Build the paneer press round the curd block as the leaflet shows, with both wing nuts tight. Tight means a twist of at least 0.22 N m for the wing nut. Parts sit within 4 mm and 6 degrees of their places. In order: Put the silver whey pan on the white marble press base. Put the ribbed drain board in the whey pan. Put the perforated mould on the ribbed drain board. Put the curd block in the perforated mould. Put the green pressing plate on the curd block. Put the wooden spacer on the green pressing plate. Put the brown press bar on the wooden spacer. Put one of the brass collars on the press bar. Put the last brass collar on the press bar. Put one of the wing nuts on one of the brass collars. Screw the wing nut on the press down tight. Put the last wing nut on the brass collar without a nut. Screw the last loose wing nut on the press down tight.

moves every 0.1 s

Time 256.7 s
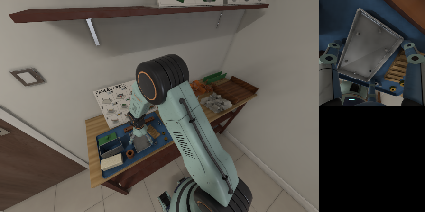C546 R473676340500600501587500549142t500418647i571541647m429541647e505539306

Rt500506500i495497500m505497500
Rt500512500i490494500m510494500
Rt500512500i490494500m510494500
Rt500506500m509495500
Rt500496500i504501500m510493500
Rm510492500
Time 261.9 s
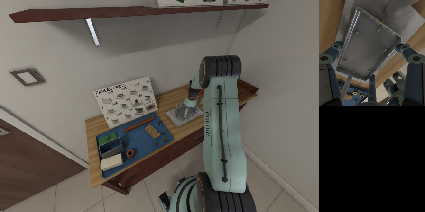C546 R561668393500600501550501413123t500422646i558534647m446533648e551547329

R500504500
R500504500
R500504500
R500503500
R500499500
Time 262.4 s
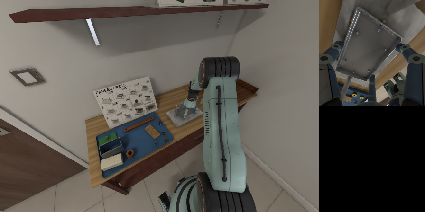C546 R561670393500600501550501414123t500422646i558534647m446533647e551548330

R500499500
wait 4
Rt499514503i498494501m502494501
Rt500507502i499496501m500496501
Rt500499500i501500500m499500500
Rt500497500i502501500m498501500
Rt500496500i504502500m496502500
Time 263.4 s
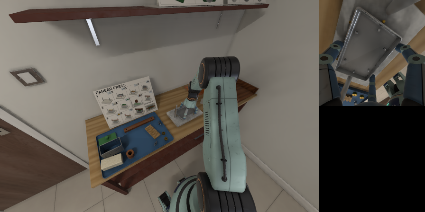C546 R561669393500600501550501413126t500420646i558535648m445533648e551548329

Rt500495500i512506499m485508499
R500501499i512506499m482509498
Rt500500501i508504499m488505498
R500500500m496501500
Rt500503501
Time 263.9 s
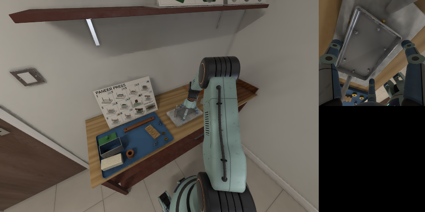C546 R561670393500600501550501413142t500417647i571541647m428542647e551548329

hold
Rm501499500
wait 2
R500493500
R500482499
R506475489500497500500
